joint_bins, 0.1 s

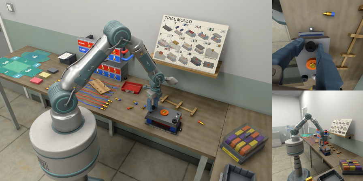R joints 23 42 106 3 28 69, 549 -208 118, 8 -1 -100, 99 -8 8, 41. Torso joints 307. Camera -377 -811 1059, 62 51 -60, 65 -76 2

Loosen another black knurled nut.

128 128 128 120 128 182 115 128
